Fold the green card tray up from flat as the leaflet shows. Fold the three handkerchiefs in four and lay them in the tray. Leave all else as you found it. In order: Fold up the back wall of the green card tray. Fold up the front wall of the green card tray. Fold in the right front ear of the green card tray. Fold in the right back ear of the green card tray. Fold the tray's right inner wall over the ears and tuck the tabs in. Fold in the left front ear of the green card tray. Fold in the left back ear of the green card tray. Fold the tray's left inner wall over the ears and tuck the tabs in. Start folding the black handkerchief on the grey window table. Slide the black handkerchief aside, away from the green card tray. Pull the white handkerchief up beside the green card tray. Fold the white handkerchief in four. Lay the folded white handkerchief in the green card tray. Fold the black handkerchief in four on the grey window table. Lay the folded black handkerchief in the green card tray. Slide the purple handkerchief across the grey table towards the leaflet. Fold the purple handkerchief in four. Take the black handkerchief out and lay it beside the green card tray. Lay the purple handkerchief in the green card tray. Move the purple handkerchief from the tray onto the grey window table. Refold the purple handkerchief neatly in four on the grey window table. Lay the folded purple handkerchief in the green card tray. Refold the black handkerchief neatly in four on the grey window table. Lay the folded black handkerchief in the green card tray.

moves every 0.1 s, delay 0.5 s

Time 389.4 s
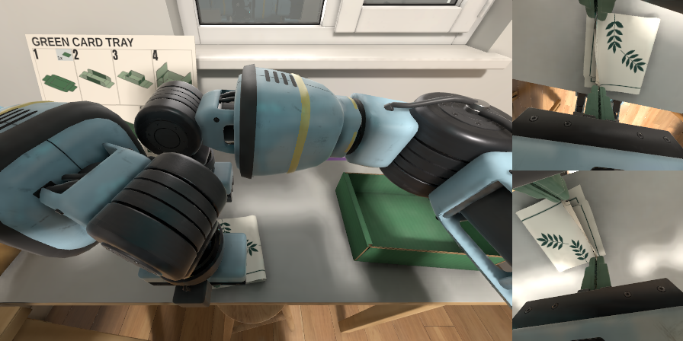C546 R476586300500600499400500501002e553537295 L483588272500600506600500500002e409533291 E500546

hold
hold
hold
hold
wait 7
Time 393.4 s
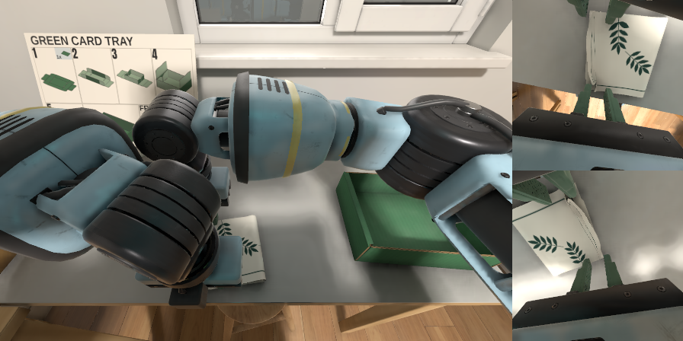C546 R475588300500600499400500501024e552537295 L481588272500600506600500499024e407533291 E500546

R521495507500509499500 L476491504499515501500
R521495507500509500500 L476492505498515500500
R520495506500508500500 L476492505498515500500
R519495506500507500500 L476491505499515501500
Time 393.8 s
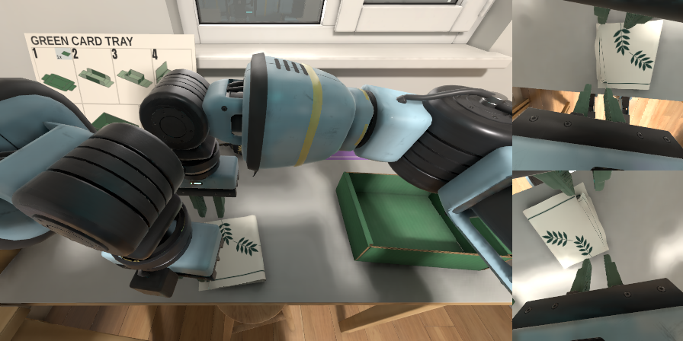C546 R479583301500600499400500506025e556535295 L474582274501600504599500484025e398531286 E500546

R520495507501508500503 L476491505499515501503
R520495507501508500500 L477492505499515500500
R515496505500506500500 L481494504499512500500
R511497503500504500500 L486495502499508501500
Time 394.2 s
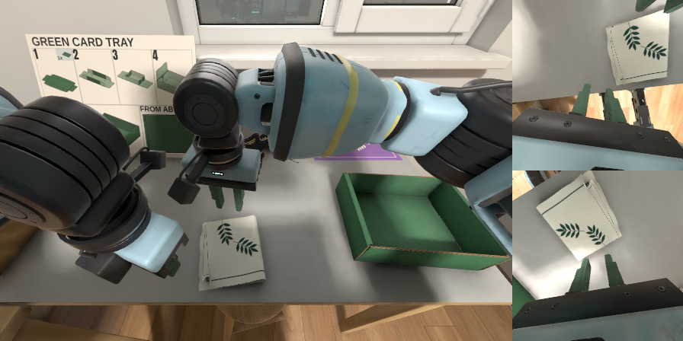C546 R488581304500600499402500519027e564533295 L463579276501600502592500462027e386532279 E500546

R506498502500503499500 L493497501500504501500
hold
hold
L500501500500500500500
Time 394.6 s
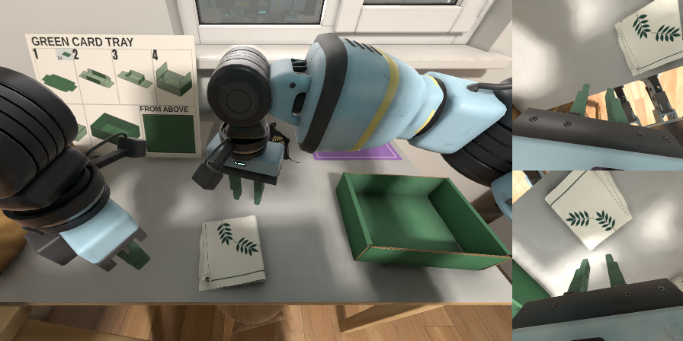C546 R497578307500600500405500531030e572533295 L453575279501600500581500442030e377533271 E500546

hold
R500501499500499500500 L500500500
R500502496500497501500
R500504493500494501497
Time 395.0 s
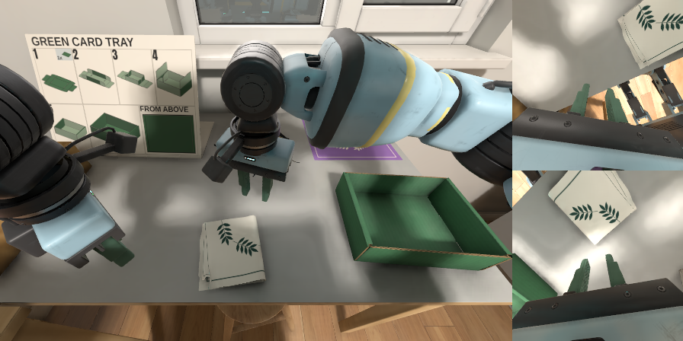C546 R500578308500600500406500535030e575532294 L449574279500600500577500436030e374533268 E500546

R500506488500491500500
R500508484500488500500e502502500
R500508483500487500500e503503500
R500508483500488501497e502504500
R500508482500487501500e502505500
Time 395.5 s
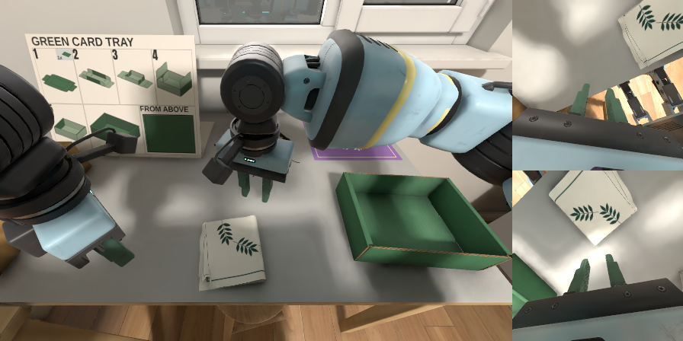C546 R500578307500600500406500534030e575533294 L449574279500600500577500436030e374533268 E500546

R501509482499487500500e501506500
R500509483499488500500e501505500
R500508483500488501497
R500507486500490501500
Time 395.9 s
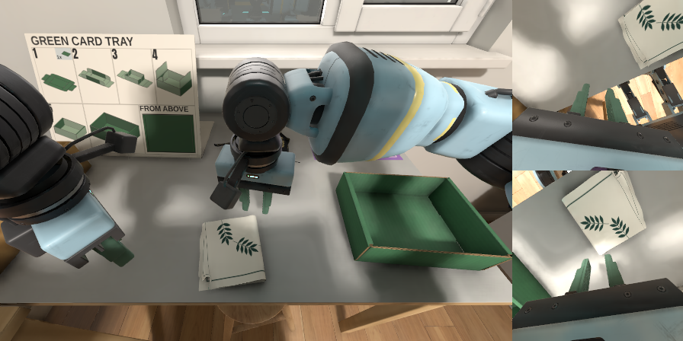C546 R500581301500600500402500517027e576534294 L449574279500600500577500436030e374533268 E500546

R500505490500492500500
R500502495
hold
hold
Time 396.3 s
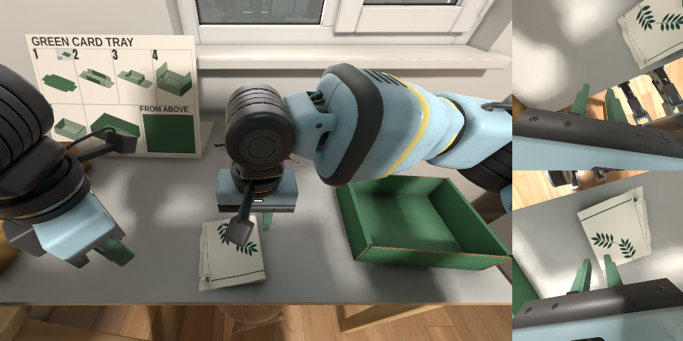C546 R500585293499600500400499499024e577536294 L449574279500600500577500436030e374533268 E500546

hold
R500502500
R500504500
R501506500
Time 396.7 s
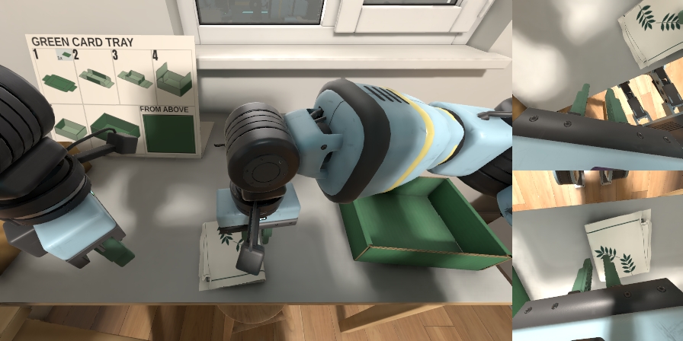C546 R500587289498600500401498487021e577538294 L449574279500600500577500436030e374533268 E500546

R501507500
R500508500500500501500
R500508500
R501507500
R501505500
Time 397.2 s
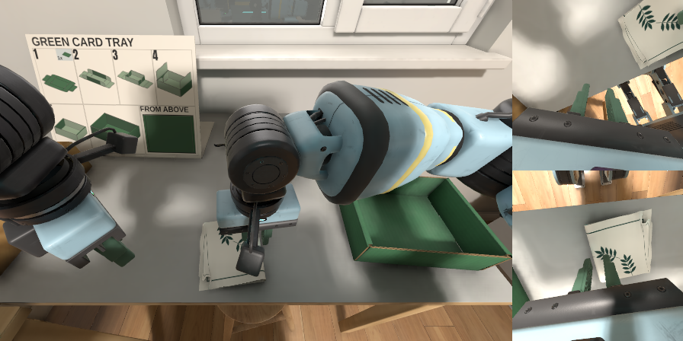C546 R500588289498600500401498487021e577538294 L449574279500600500577500436030e374533268 E500546

R500502500
hold
hold
hold
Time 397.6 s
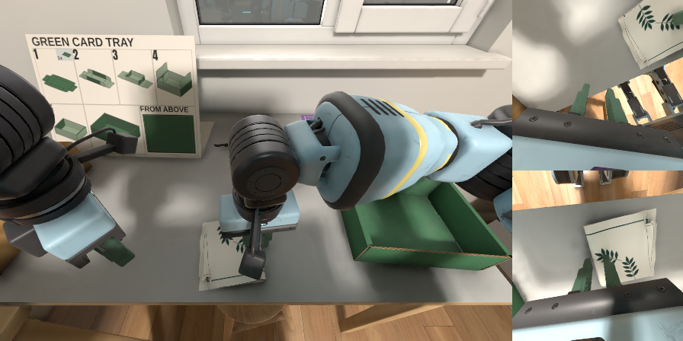C546 R500591289498600500401498487021e578540294 L449574279500600500577500436030e374533268 E500546

R500501500
R500502500
R500503500
R500503500500500500497
R500503500
R500503500500500500494
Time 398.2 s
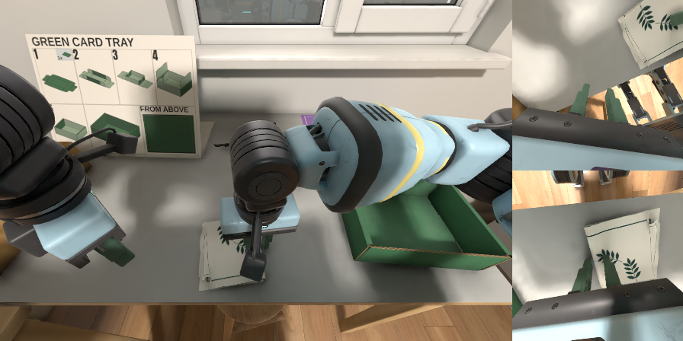C546 R500592289498600500401498487021e578541294 L449574279500600500577500436030e374533268 E500546

hold
hold
hold
hold
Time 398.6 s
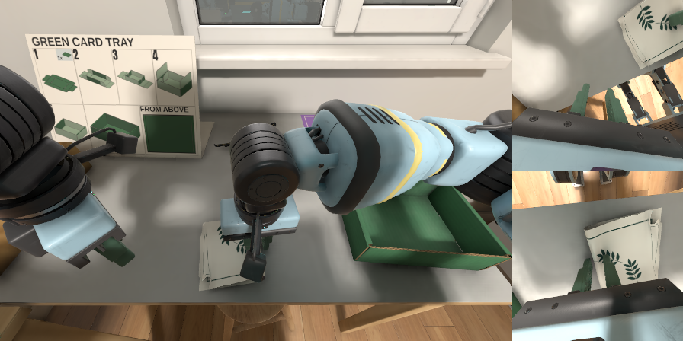C546 R500593289498600500401498487021e578542294 L449574279500600500577500436030e374533268 E500546

hold
hold
hold
hold
hold
R501502500
hold
hold
R500503500
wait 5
R501502500
hold
hold
R500503500
hold
hold
hold
hold
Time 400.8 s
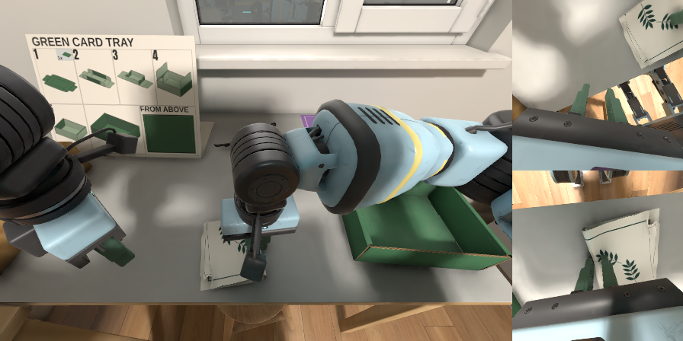C546 R500593289497600500401497487015e578542294 L449574279500600500577500436030e374533268 E500546

hold
R501502500
hold
R500503500
hold
hold
hold
hold
hold
hold
R501502500
hold
R501503500
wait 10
R500502500500500499496
hold
R501503500
hold
R501503500499500500497
hold
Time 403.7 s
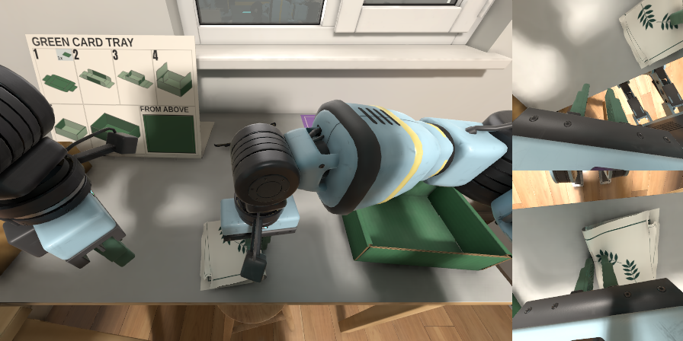C546 R500593289497600500401497487015e578542294 L449574279500600500577500436030e374533268 E500546

R501503500500500500497
hold
R501503500500500499506
hold
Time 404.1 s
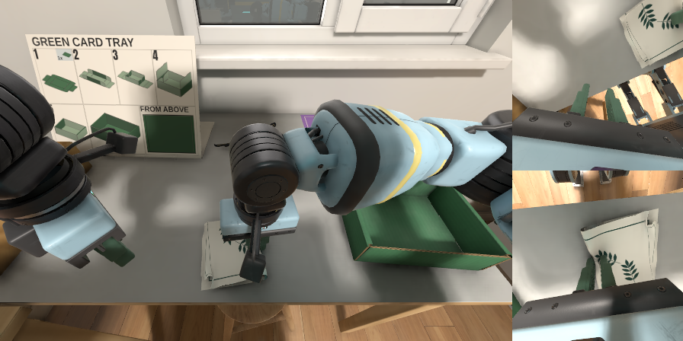C546 R500593289497600500401497487008e578542294 L449574279500600500577500436030e374533268 E500546

hold
R500502500
hold
hold
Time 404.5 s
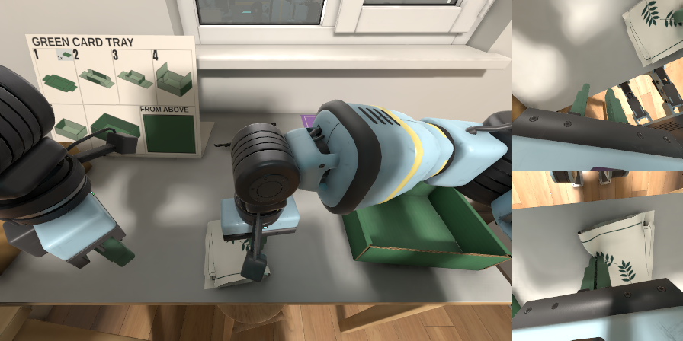C546 R500593289497600500401497487002e579542294 L449574279500600500577500436030e374533268 E500546

R500503500500500500494
hold
hold
hold
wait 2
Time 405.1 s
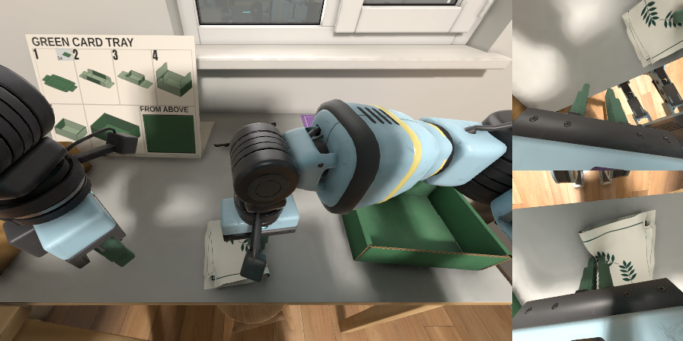C546 R500593289498600500401498487006e578542294 L449574279500600500577500436030e374533268 E500546

R500502500
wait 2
R500499500
R500496500500500499500
R500491500
R499486500500500498500
R498485500
R498485501
R499486500
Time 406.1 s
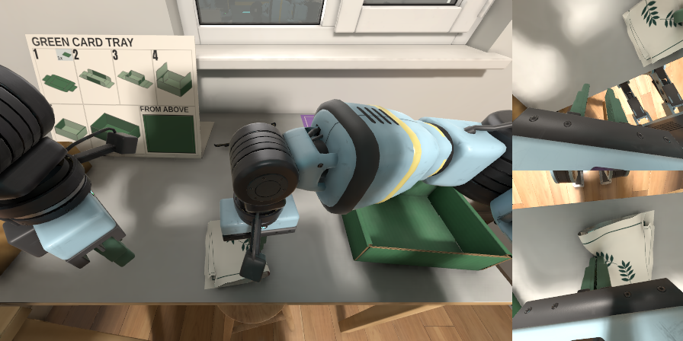C546 R500593289498600500401498487002e578542294 L449574279500600500577500436030e374533268 E500546

R499486500
R498485500
R498485500
R498489501
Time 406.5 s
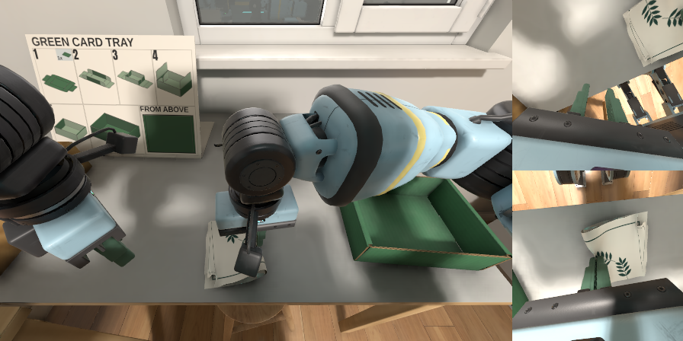C546 R500589289500600500401500487002e576539294 L449574279500600500577500436030e374533268 E500546

R499492501
hold
R500499500
hold
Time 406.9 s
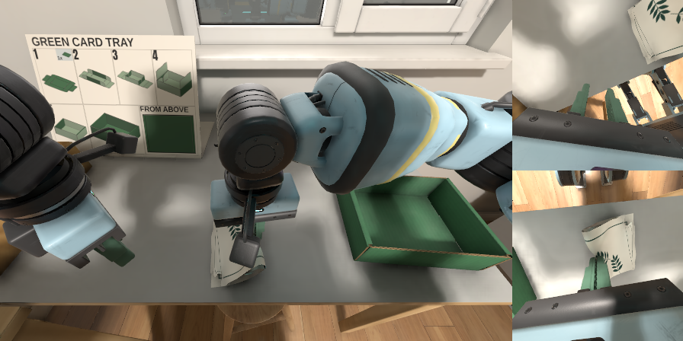C546 R499582289500600500401500487002e575535294 L449574279500600500577500436030e374533268 E500546

hold
R499494500
R499487501
R498480502e497484498
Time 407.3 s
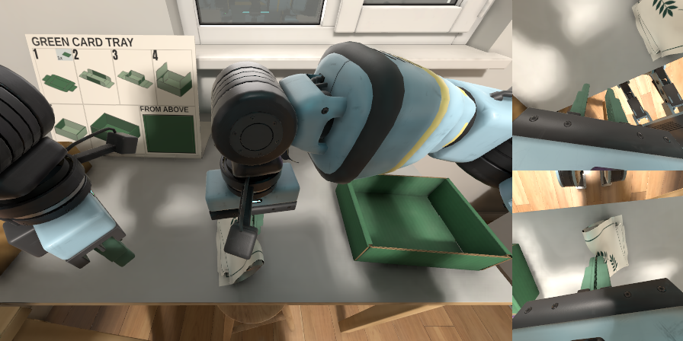C546 R498578289500600500401500487002e575534294 L449574279500600500577500436030e374533268 E500546

R498475502e496483498
R500473503e499486498
R503474503500501500500e500486498
R507474504500502500500e505477494
R512476505500502499500e512475492
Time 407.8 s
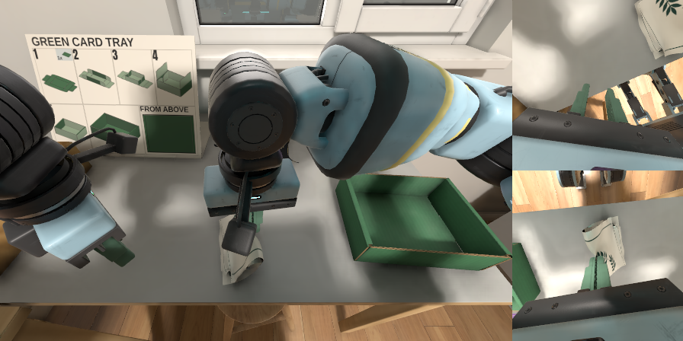C546 R498575289500600500401500487002e574532294 L449574279500600500577500436030e374533268 E500546

R513476505500502500500e512479492
R513475505500502500500
R514477505500502500500
R515479505500502500500
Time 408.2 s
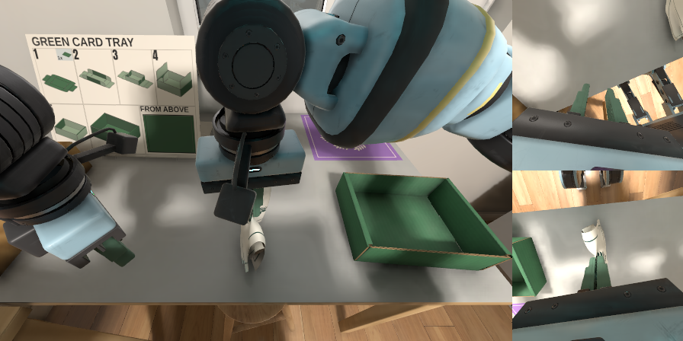C546 R498564291500600500401500487002e574526293 L449574279500600500577500436030e374533268 E500546

R518484505500502499500
R522490505500503499500e519490491
R526494506500504500500e525489488
R527496505500504500500e527493488
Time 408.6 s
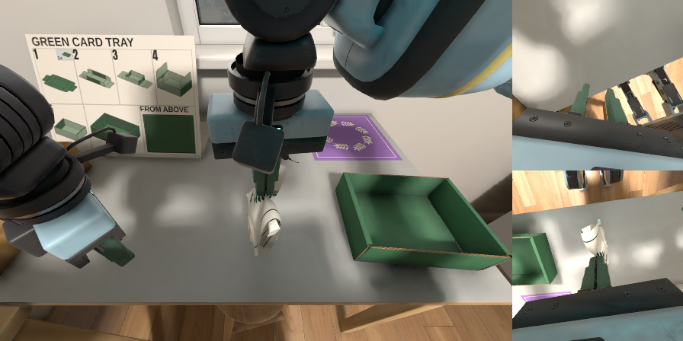C546 R504553292500600500400500490002e578516290 L449574279500600500577500436030e374533268 E500546

R527497505500503500500e525499490
R526497505500503500500
R522497504
R515498503500502500500
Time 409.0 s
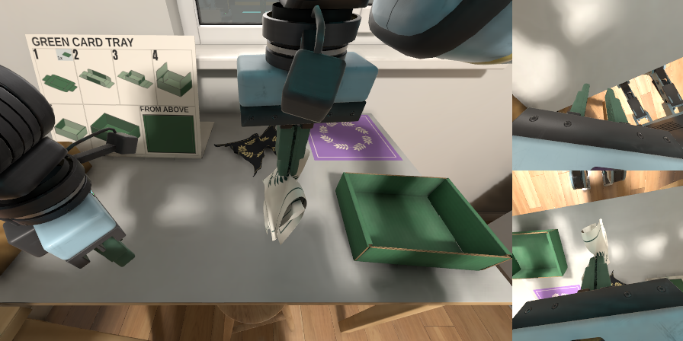C546 R510547294500600500400500493002e585513287 L449574279500600500577500436030e374533268 E500546

R507499502
hold
R500500500
hold
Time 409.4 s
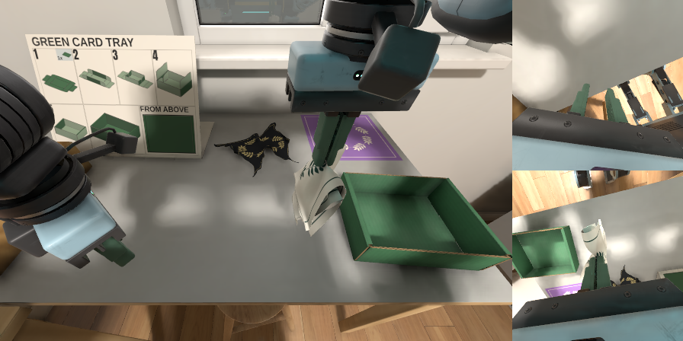C546 R523545297500600500400500499002e596512282 L449574279500600500577500436030e374533268 E500546

hold
hold
hold
hold
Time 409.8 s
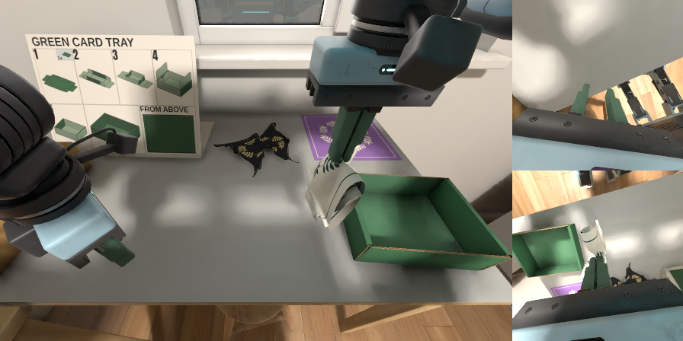C546 R527544298500600500400500501002e599513281 L449574279500600500577500436030e374533268 E500546

hold
hold
hold
hold
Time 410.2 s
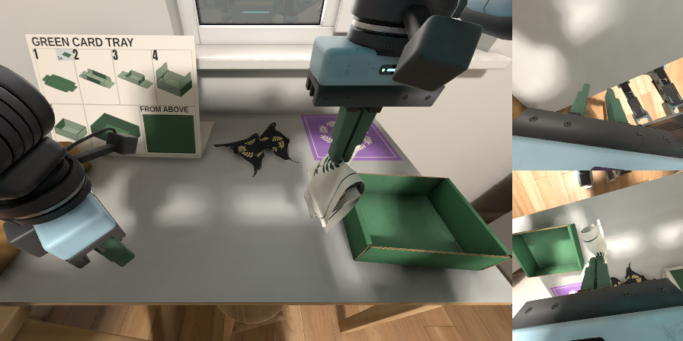C546 R527544298500600500400500501002e599513281 L449574279500600500577500436030e374533268 E500546

hold
hold
hold
hold
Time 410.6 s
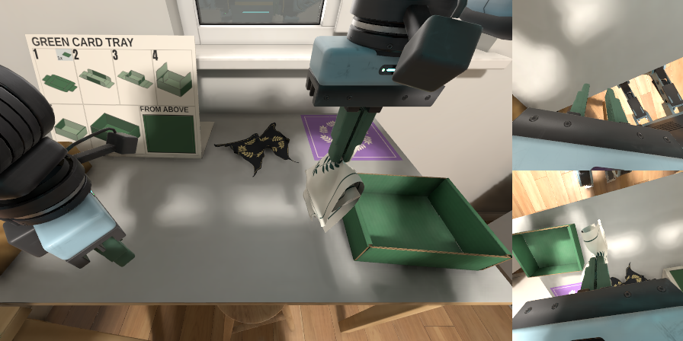C546 R527544298500600500400500501002e599513281 L449574279500600500577500436030e374533268 E500546

hold
hold
hold
hold
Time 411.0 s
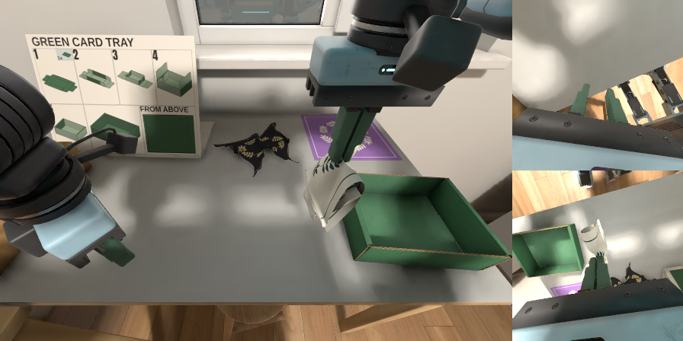C546 R527544298500600500400500501002e599513281 L449574279500600500577500436030e374533268 E500546

R505500501
R511500501500501500500
R518500502
R522501502500502499500
R525501502
R524501502499502500500e518503489
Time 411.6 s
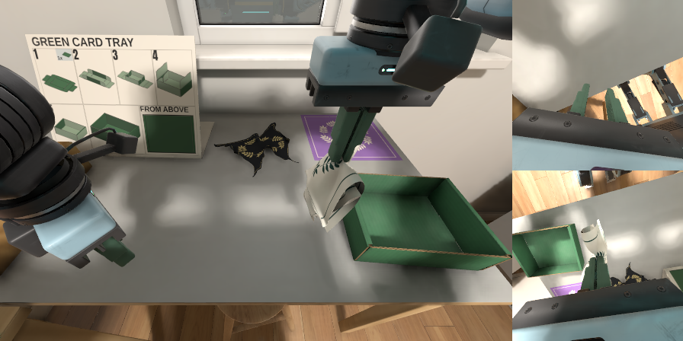C546 R527544298500600500400500501002e599513281 L449574279500600500577500436030e374533268 E500546

R524501503499502500500
R524500503500502500500
R524500502
R524501502500502499500
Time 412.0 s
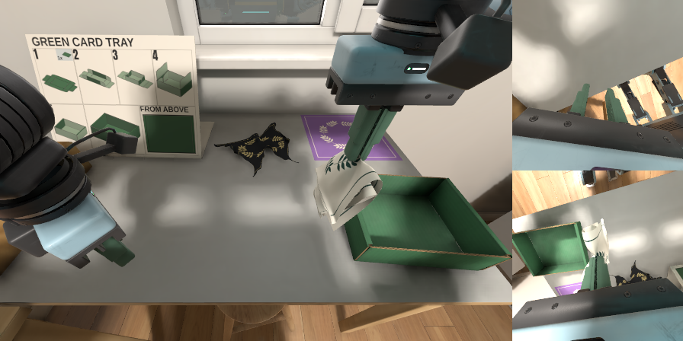C546 R533544298500600500400500502002e604514279 L449574279500600500577500436030e374533268 E500546

R524501503500502499500
R524500503500502500500
R523501502500502500500e515504487
R522504502500502500500e514504487
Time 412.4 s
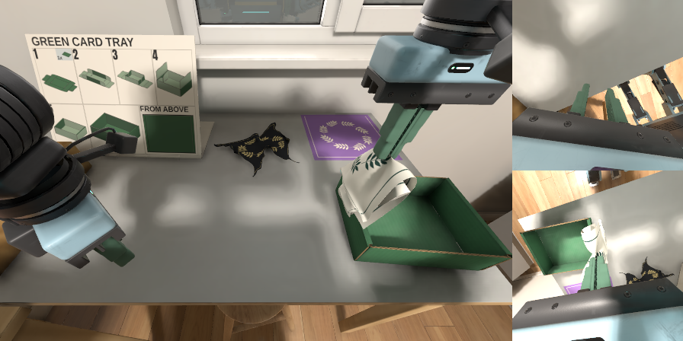C546 R545544299500600500400500505002e612516274 L449574279500600500577500436030e374533268 E500546

R518510501
R514516500
R511520499
R510521499
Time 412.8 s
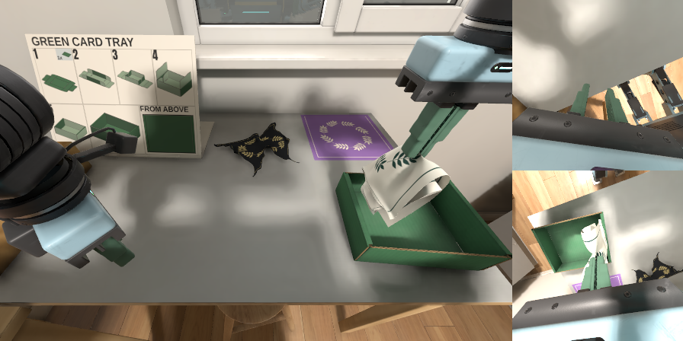C546 R555545300500600500400500507002e619519269 L449574279500600500577500436030e374533268 E500546

R508522499
R505523500
R503524500
R503523500e505507495
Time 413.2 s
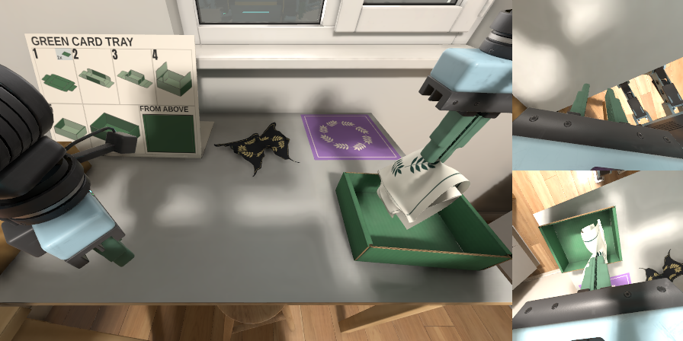C546 R563549301500600500400500509002e624522264 L449574279500600500577500436030e374533268 E500546

R506522499
R510520499
R514518499
R517515499
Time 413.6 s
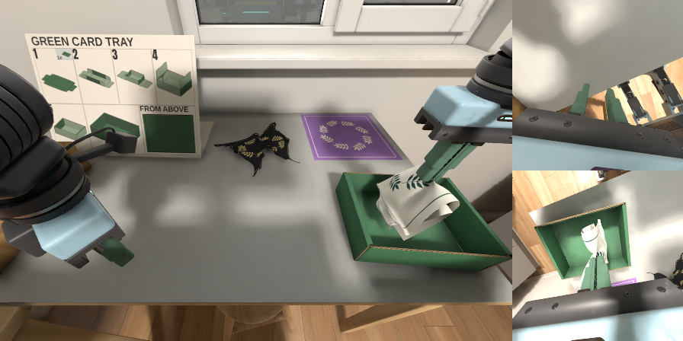C546 R566558300500600500400500509002e628528261 L449574279500600500577500436030e374533268 E500546

R519515498
R519516498
R518516498
R518516498
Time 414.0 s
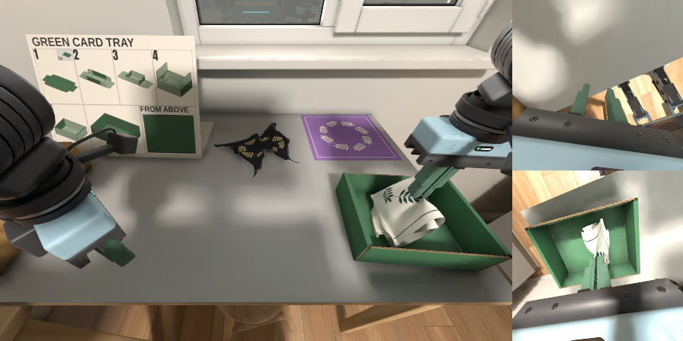C546 R569568300500600500400500509002e631532258 L449574279500600500577500436030e374533268 E500546

R518516498
R517516499
R517518499
R516518499
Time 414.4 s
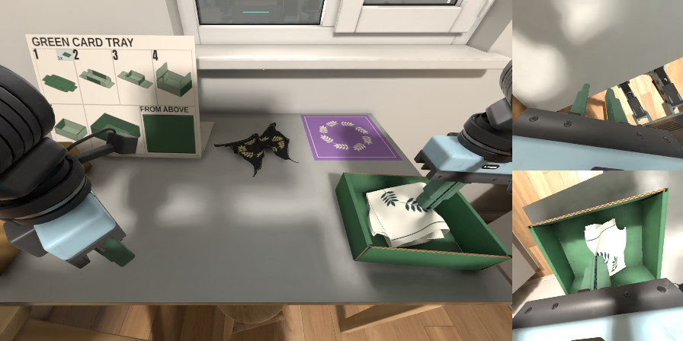C546 R577575300500600500400500509002e635536252 L449574279500600500577500436030e374533268 E500546

R512514499
R508510499500500499500
R504506499
hold
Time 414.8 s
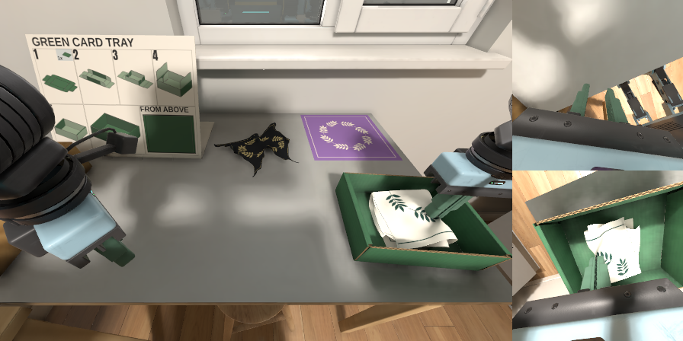C546 R584582299500600500400500509002e639539246 L449574279500600500577500436030e374533268 E500546

hold
hold
R501502500500500500510
R501504500500500500514
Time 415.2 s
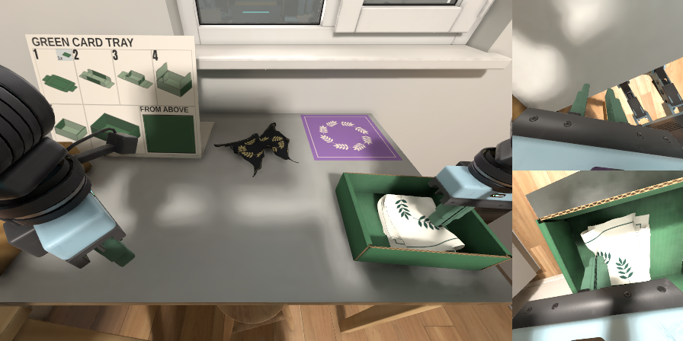C546 R589588298500600500400500509002e640541241 L449574279500600500577500436030e374533268 E500546

R500503500
R499501500500500500504
R499499500
R500498500
R500498500
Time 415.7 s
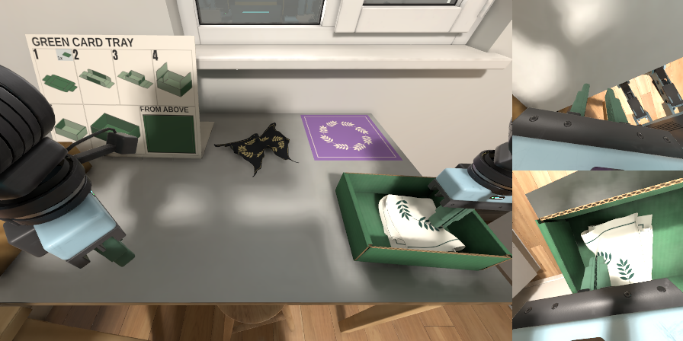C546 R590589298500600500400500509002e641541241 L449574279500600500577500436030e374533268 E500546

hold
hold
R500495500
R499489500
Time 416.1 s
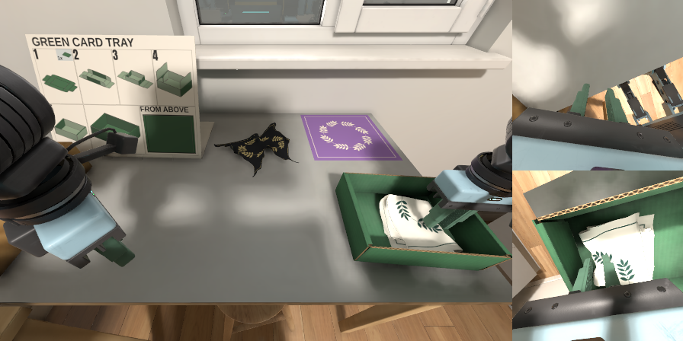C546 R590590298500600500400500509020e641541241 L449574279500600500577500436030e374533268 E500546

R498483501
R497480501e499491503
R492481501
R487483501
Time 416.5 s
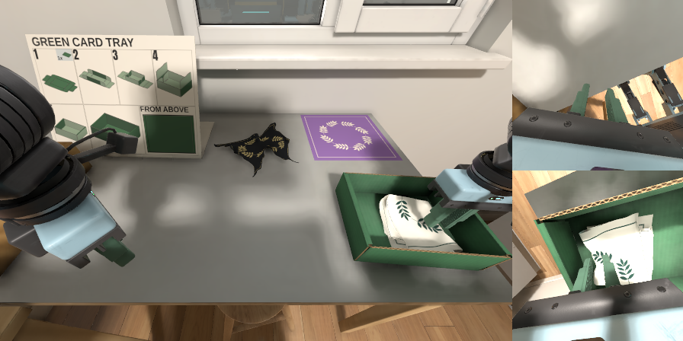C546 R590589298500600500400500509020e641541241 L449574279500600500577500436030e374533268 E500546

R484485501
R482486502
R482487502
R482487502
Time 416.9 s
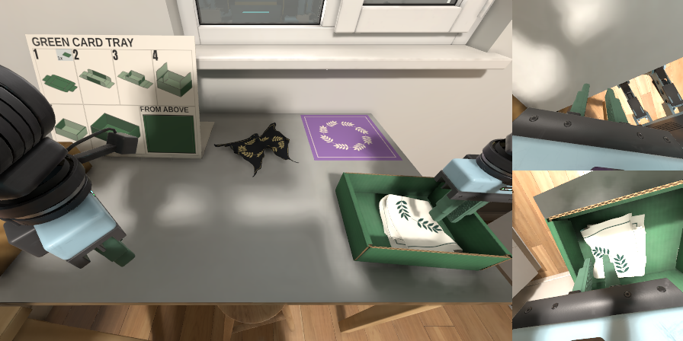C546 R589583298500600500400500509020e640539242 L449574279500600500577500436030e374534268 E500546

R485489501
R489493501
R494496500
hold
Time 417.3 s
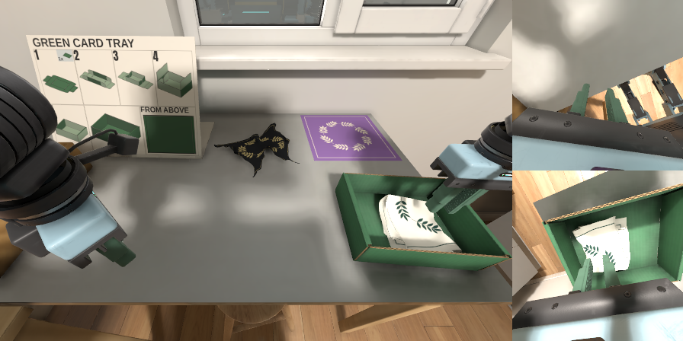C546 R583577299501600500400501509020e638537248 L449575279500600500577500436030e374534268 E500546

hold
hold
R500503503
R500507506
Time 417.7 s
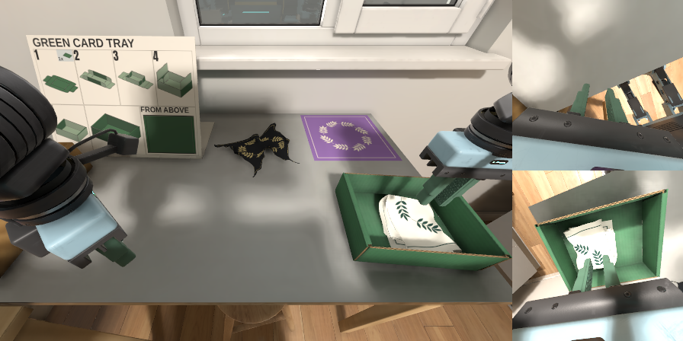C546 R576572300501600500400501509020e635535253 L449575279500600500577500436030e374534268 E500546

R500511509
R499513511
R499514512
R499514513501500500503e497500505
R499514512e497502505
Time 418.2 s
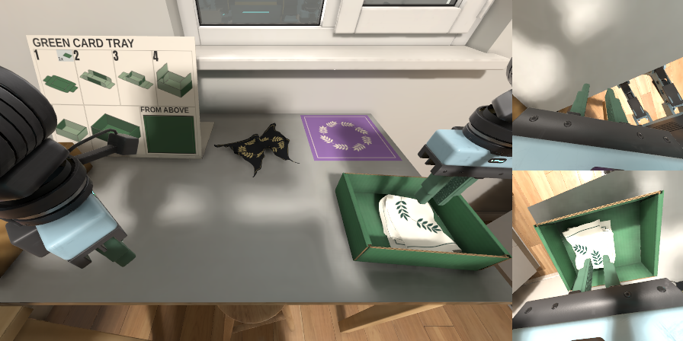C546 R576572300501600500400501509020e634535254 L449575279500600500577500436030e374534268 E500546

R499514510e497504505
R498516508
R498517506
R497518505
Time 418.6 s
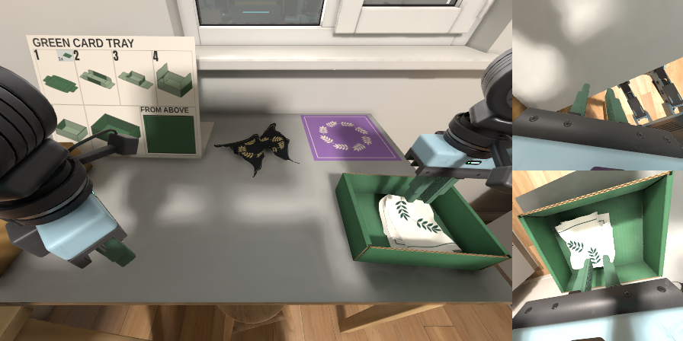C546 R576576304500600499400500509020e633537256 L449575279500600500577500436030e374534268 E500546

R497517506
R497514505
R498509503500500500497
R499505501
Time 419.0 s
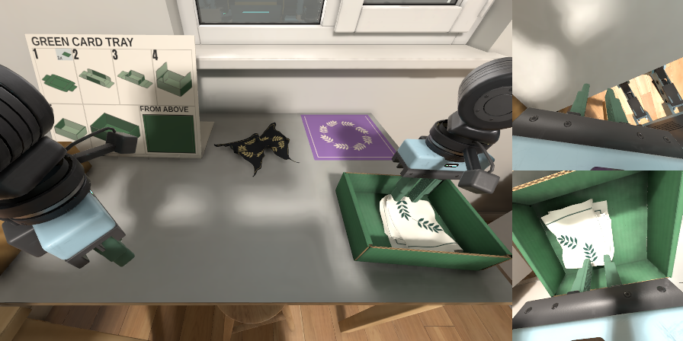C546 R575583309500600500400500509023e632538258 L449574279500600500577500436030e374533268 E500546

hold
hold
hold
hold
